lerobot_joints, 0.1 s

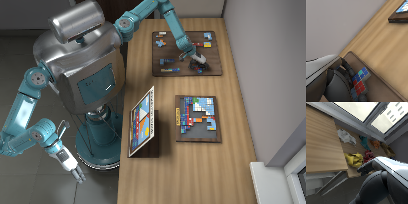R joints 48 56 -13 125 56 -102 36, 474 -329 230, 0 0 -100, 100 0 0, 96, tips 15 -12 123, 21 106 124, 4 106 125. L joints 86 110 -116 114 30 -38 82, 302 590 9, 0 0 -100, -75 -66 0, 32, tips 16 -15 108, 16 -79 109, 6 -44 74. Torso joints 289. Base. Camera 1015 -354 1299, -45 36 -82, 65 76 -2
{"right_j1.pos": 47.6, "right_j2.pos": 55.7, "right_j3.pos": -12.9, "right_j4.pos": 124.5, "right_j5.pos": 56.3, "right_j6.pos": -101.6, "right_j7.pos": 35.7, "right_grip.pos": 100, "right_thumb_x.pos": 15.0, "right_thumb_y.pos": -12.0, "right_thumb_z.pos": 123.1, "right_index_x.pos": 21.2, "right_index_y.pos": 105.6, "right_index_z.pos": 124.3, "right_middle_x.pos": 4.0, "right_middle_y.pos": 106.3, "right_middle_z.pos": 125.3, "left_j1.pos": 85.6, "left_j2.pos": 110.1, "left_j3.pos": -115.8, "left_j4.pos": 114.0, "left_j5.pos": 30.1, "left_j6.pos": -37.7, "left_j7.pos": 82.1, "left_grip.pos": 33, "left_thumb_x.pos": 15.5, "left_thumb_y.pos": -14.9, "left_thumb_z.pos": 108.5, "left_index_x.pos": 15.8, "left_index_y.pos": -79.3, "left_index_z.pos": 108.9, "left_middle_x.pos": 6.4, "left_middle_y.pos": -43.7, "left_middle_z.pos": 74.3, "t1.pos": 288.5, "forward.pos": 0.0, "left.pos": 0.0, "turn_left.pos": 0.0}

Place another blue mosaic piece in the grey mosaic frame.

{"right_j1.pos": 47.6, "right_j2.pos": 55.7, "right_j3.pos": -12.9, "right_j4.pos": 124.5, "right_j5.pos": 56.2, "right_j6.pos": -101.6, "right_j7.pos": 35.7, "right_grip.pos": 100, "right_thumb_x.pos": 15.0, "right_thumb_y.pos": -12.0, "right_thumb_z.pos": 123.1, "right_index_x.pos": 21.2, "right_index_y.pos": 105.6, "right_index_z.pos": 124.3, "right_middle_x.pos": 4.0, "right_middle_y.pos": 106.3, "right_middle_z.pos": 125.3, "left_j1.pos": 85.6, "left_j2.pos": 110.1, "left_j3.pos": -115.8, "left_j4.pos": 114.0, "left_j5.pos": 30.1, "left_j6.pos": -37.6, "left_j7.pos": 82.1, "left_grip.pos": 26, "left_thumb_x.pos": 16.5, "left_thumb_y.pos": -18.9, "left_thumb_z.pos": 106.5, "left_index_x.pos": 16.8, "left_index_y.pos": -74.3, "left_index_z.pos": 107.9, "left_middle_x.pos": 6.4, "left_middle_y.pos": -43.8, "left_middle_z.pos": 74.4, "t1.pos": 288.5, "forward.pos": -0.1, "left.pos": 0.0, "turn_left.pos": 0.0}
